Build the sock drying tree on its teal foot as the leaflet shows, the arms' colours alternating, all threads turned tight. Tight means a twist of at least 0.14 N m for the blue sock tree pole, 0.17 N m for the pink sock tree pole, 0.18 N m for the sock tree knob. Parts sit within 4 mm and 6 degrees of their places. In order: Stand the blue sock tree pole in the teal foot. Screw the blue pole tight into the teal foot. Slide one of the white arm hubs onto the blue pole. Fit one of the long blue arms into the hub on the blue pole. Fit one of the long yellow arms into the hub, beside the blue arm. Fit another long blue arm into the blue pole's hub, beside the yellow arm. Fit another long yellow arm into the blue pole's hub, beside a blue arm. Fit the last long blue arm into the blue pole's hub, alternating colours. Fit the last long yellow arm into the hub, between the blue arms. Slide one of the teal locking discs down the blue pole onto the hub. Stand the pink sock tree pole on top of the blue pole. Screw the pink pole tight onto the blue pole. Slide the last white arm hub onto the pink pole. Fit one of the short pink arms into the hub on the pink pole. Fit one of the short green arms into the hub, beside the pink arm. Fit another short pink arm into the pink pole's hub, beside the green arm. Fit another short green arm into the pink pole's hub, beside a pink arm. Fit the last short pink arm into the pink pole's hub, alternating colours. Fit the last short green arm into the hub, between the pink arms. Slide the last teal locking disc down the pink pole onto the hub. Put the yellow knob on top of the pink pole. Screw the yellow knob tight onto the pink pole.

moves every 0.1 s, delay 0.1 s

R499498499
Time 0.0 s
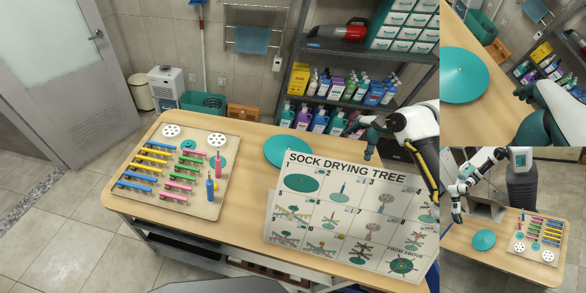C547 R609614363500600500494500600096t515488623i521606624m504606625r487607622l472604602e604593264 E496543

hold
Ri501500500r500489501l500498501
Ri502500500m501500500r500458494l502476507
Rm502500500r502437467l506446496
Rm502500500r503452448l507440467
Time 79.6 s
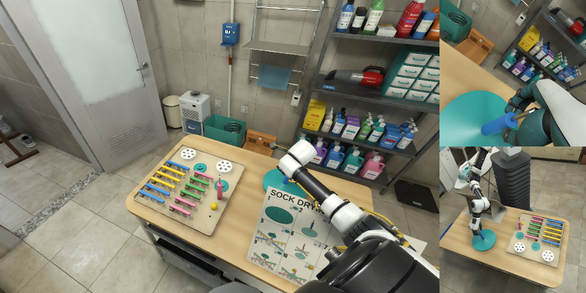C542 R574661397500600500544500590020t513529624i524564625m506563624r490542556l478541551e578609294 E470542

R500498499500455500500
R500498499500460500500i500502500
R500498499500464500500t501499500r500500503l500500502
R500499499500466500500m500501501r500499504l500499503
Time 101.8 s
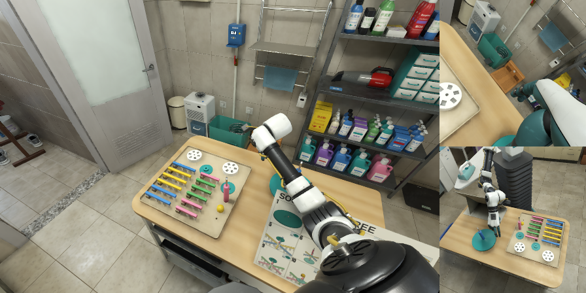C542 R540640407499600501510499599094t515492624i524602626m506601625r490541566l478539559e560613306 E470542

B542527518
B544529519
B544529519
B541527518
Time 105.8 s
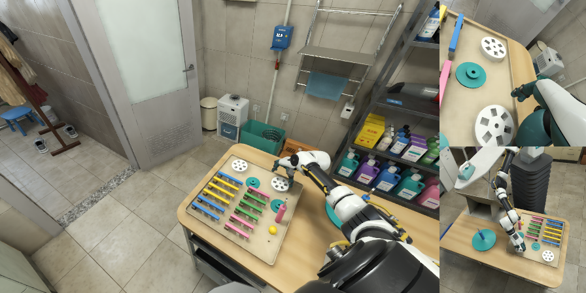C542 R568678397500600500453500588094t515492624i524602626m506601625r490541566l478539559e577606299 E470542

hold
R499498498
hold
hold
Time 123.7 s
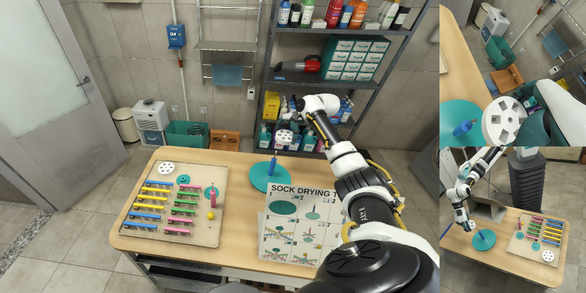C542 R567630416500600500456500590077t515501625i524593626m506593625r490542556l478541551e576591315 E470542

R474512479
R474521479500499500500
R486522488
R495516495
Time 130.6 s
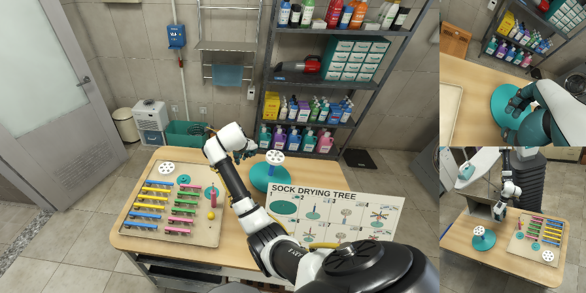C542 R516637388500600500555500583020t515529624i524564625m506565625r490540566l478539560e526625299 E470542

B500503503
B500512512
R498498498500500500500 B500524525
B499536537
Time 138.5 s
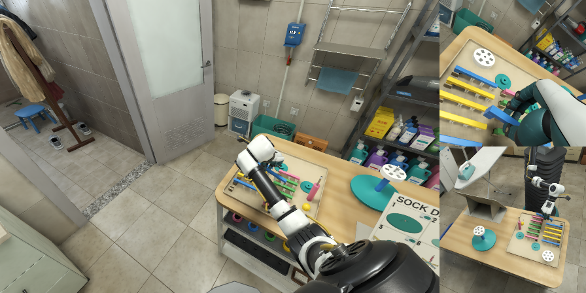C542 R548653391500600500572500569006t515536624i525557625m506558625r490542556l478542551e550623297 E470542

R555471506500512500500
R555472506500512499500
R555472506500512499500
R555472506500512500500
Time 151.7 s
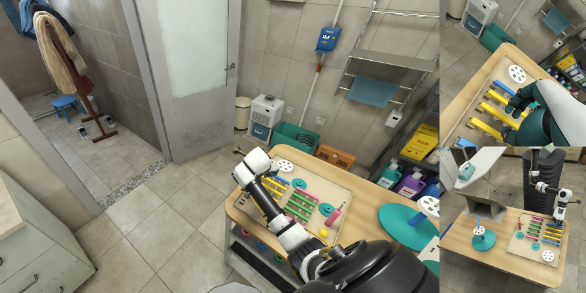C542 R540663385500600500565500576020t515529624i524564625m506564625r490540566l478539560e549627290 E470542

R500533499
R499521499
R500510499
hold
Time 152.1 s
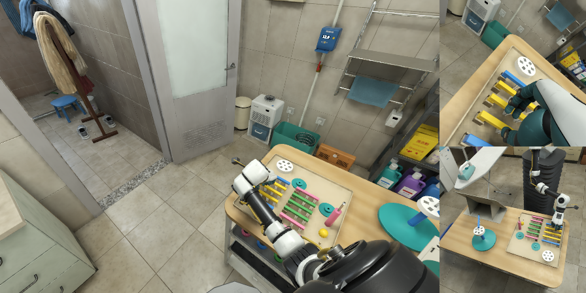C542 R540676385500600500564500576020t515529624i524564625m506564625r490540566l478539560e546629287 E470542

hold
hold
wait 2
R499510500
R498520500
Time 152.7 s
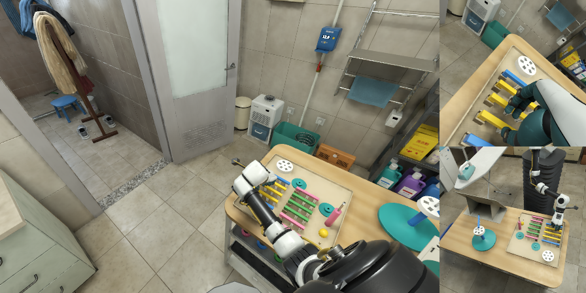C542 R540676385500600500565500576020t515529624i524564625m506564625r490540566l478539560e546629287 E470542

R498522499
R498516499
R499508500
hold
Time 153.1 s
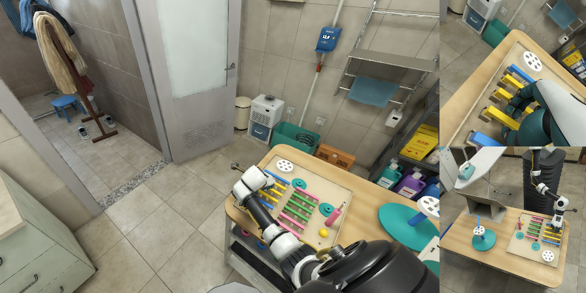C542 R540684385500600500565500576020t515529624i524564625m506564625r490540566l478539560e544629287 E470542

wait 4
R500498499
hold
hold
Rt500504500i500495500m500495500
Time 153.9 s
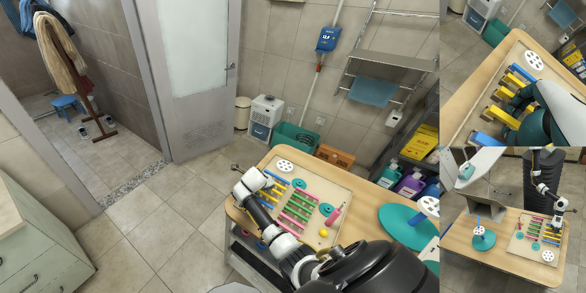C542 R540685385500600500565500576020t515529624i524564625m506564625r490540566l478539560e543629287 E470542

hold
Ri500495500m500495500
Rt500503501i500495500m500495500
Rt500503501i500495500m500495500
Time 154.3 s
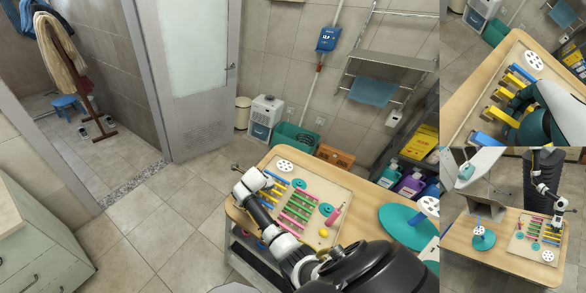C542 R540685385500600500565500576012t515533624i524560625m506559625r490540566l478539560e543629287 E470542

Rt500501500i500499500m500499500
R500499499t501510496i499496498m500496497r500500499l501501499
Rt502520492i498491496m499492495r500500497l501500497
Rt503525490i497488495m499489494l501500497
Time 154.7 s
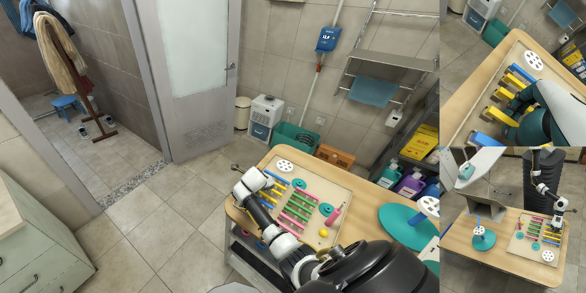C542 R540685385500600500565500576009t515533625i524558626m506557626r490540566l479539559e543629287 E470542

Rm499489494r500500497
Ri498487495m500488494r500500497l501500497
hold
Rr500500497l500500498
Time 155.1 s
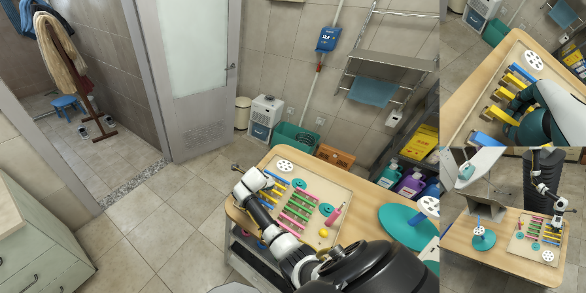C542 R540685385500600500565500576007t515535624i523557625m506557625r490540562l479539556e544629287 E470542

R499498500r500501497l500500498
hold
hold
R499495499r500501498l500501499
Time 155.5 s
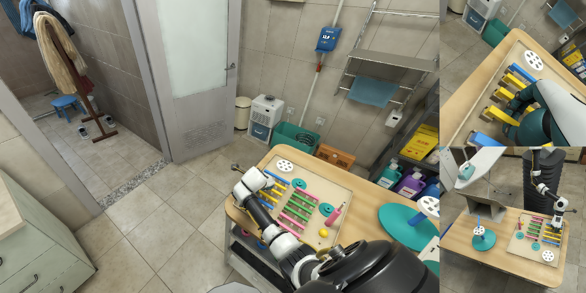C542 R540685385500600500565500576006t515535624i524557625m507557625r490540559l479539553e543629287 E470542

R499491499
R500480499
R500466499r499501499l500501499
R505455502500498500500
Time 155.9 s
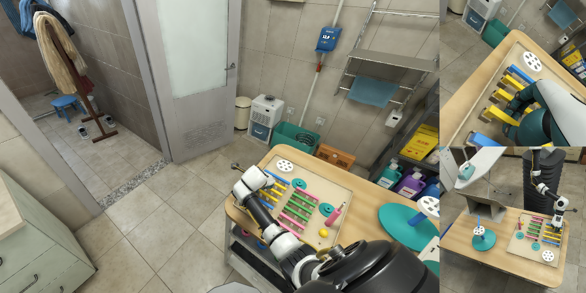C542 R540680385500600500565500576006t515535624i524557625m507557625r490541557l479540552e545629287 E470542

R514450508500495500500
R525453515499492500500
R533457521499490500500
R537461523500489500500
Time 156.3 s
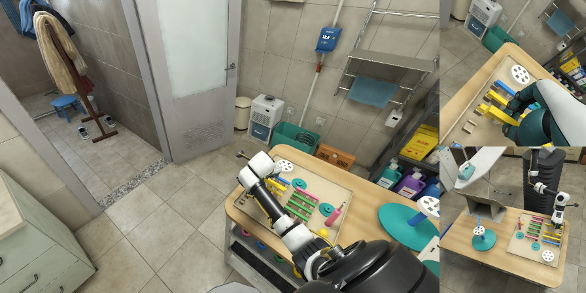C542 R545665388500600500560500580006t515535624i524557625m507557625r490542556l478541551e554625290 E470542

R539462524500488500500
R539462524500488500500
R539461524500488500500
R539462524500488500500
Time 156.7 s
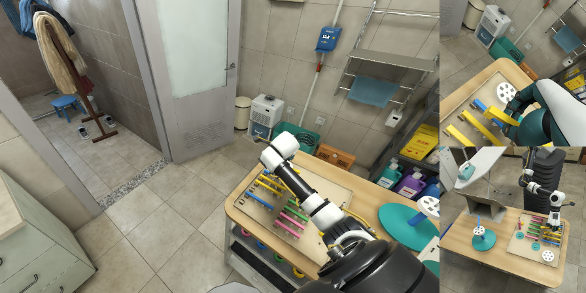C542 R560651397500600500547500588006t515535624i524557625m507557625r490542556l478541551e572612297 E470542

R539462524501487500500
R540462524501488500500
R540462524501488500500
R535465522500489500500
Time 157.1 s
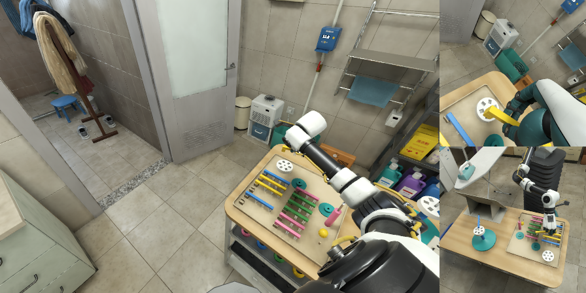C542 R575637406500600500532500595006t515535624i524557625m507557625r490542556l478541551e584596303 E470542

R528472517500491500500
R517481510501494500500
R508490504
hold
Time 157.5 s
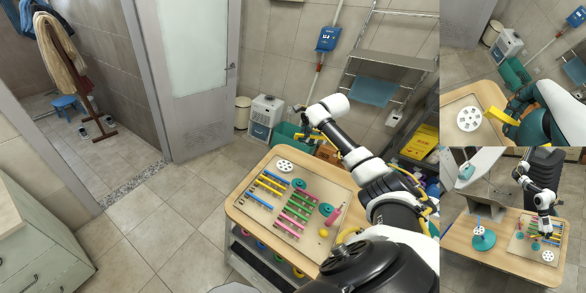C542 R587626414499600500519500598006t515535624i524557625m507557625r490542556l478541551e585587308 E470542

hold
hold
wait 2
R499499498
hold
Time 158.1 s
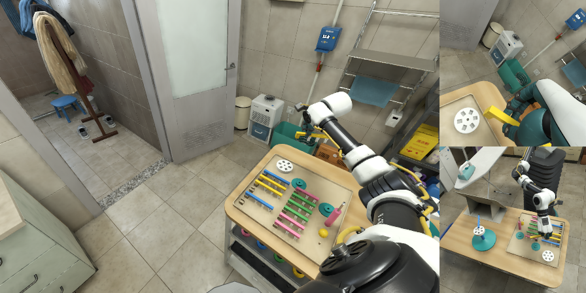C542 R588626414500600500519500598006t515535624i524557625m507557625r490542556l478541551e585587309 E470542

hold
hold
B499499497
B496495490
Rt504524490m498488495r500501499l500501500 B492489479
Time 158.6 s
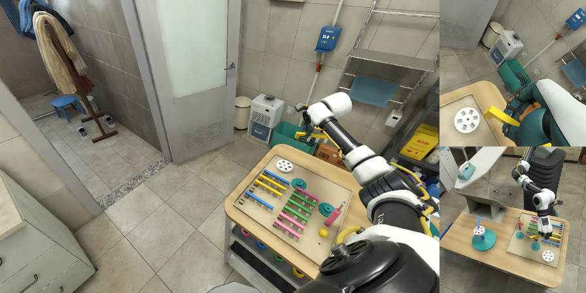C542 R588626414500600500519500598006t515535624i524557625m507557625r490542556l478541551e586587308 E470542

R502498497500500500500 B488484467
B484479457
B481475449
B479473444
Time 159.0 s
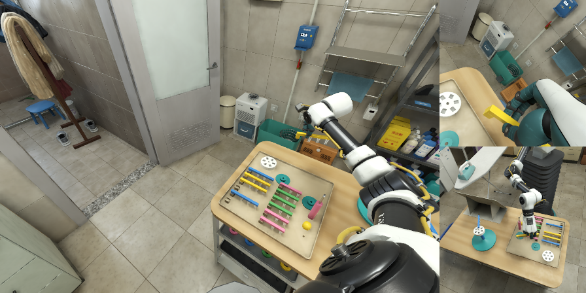C542 R589626413500600500519500598006t516535624i524557625m506557626r490543556l478542551e590587306 E470542

B477471440
B476471439
B476471439
B478473442
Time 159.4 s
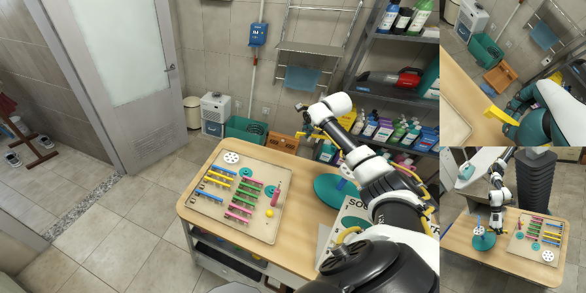C542 R587626413500600500519500598006t516535624i524557625m506557626r490543556l478542551e585587308 E470542

B480475448
B483479455
B487483465
B491488475
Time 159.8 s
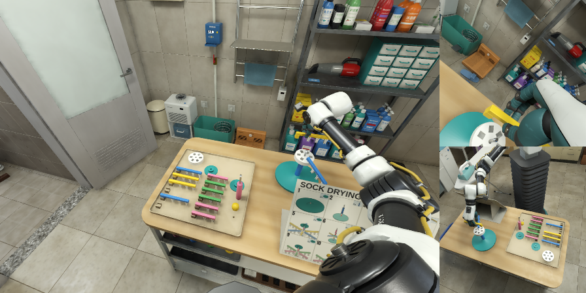C542 R587626414499600500519500598006t516535624i524557625m506557626r490543556l478542551e584587308 E470542

B495494487
hold
hold
hold
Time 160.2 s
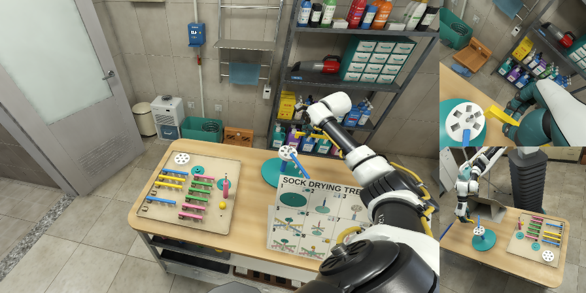C542 R587626414500600500519500598006t516535624i524557625m506557626r490543556l478542551e584587309 E470542

hold
hold
hold
hold
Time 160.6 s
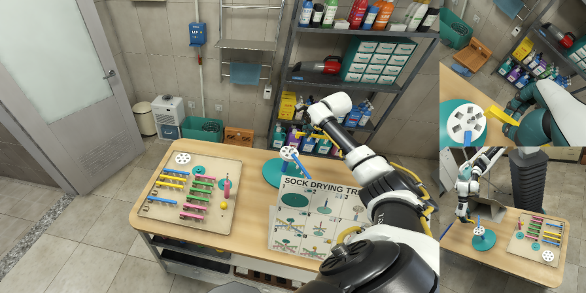C542 R588626414500600500519500598006t516535624i524557625m506557626r490543556l478542551e586587308 E470542

hold
R503513496502500499500t502524490
R507530494504500499500
R510543492504500499500
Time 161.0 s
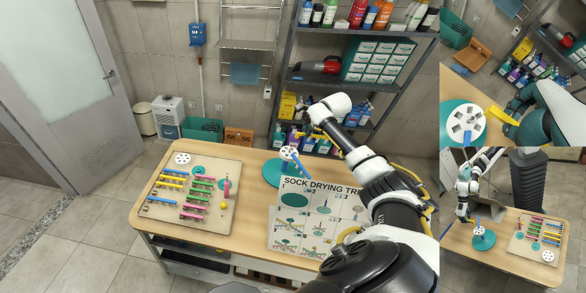C542 R588629413500600502519498598006t515535624i524557625m506557626r490543556l478542551e587588306 E470542

R510543493504500500500
R505535496
R502524498
R499511500
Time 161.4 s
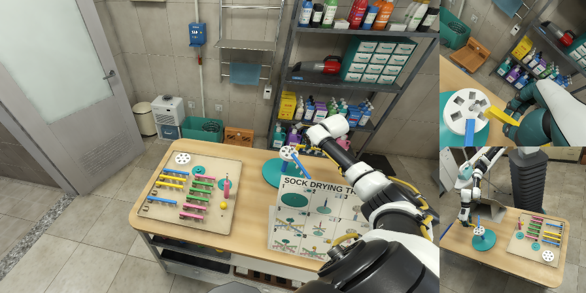C542 R591644412500600505519495598006t515535624i524557625m506557626r490543556l478542551e585593304 E470542

R499503499
hold
R499498498
hold
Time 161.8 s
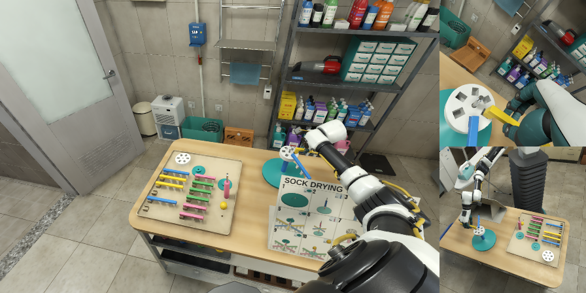C542 R592647412501600506519494598006t515535624i524557625m506557626r490543556l478542551e584595304 E470542

hold
R499500499503501499500
R499502498506502498500
R499504498
R499503498503501500500
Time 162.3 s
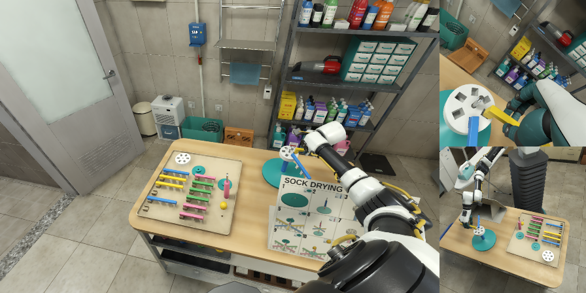C542 R592648412502600509520491598006t515535624i524557625m506557626r490543556l478542551e584596302 E470542

R498502499
R498502499
R498501500
hold
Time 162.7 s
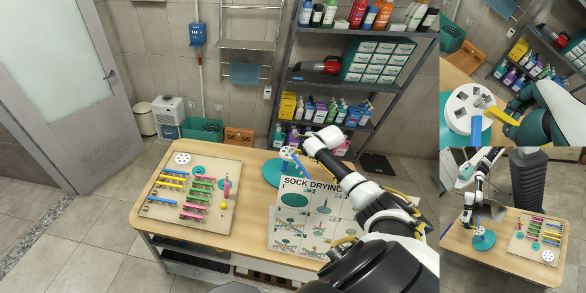C542 R591650412502599512521488597006t515535624i524557625m506557626r490543556l478542551e584597301 E470542

R499498499
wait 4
R500497499
hold
hold
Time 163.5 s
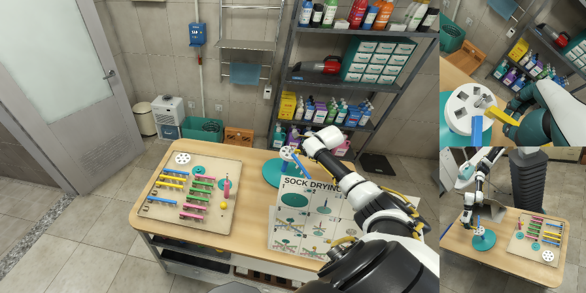C542 R591650412502599512521488597006t515535624i524557625m506557626r490543556l478542551e584597302 E470542

hold
R499501499
R499504499
R498506499
R498505498500501500500
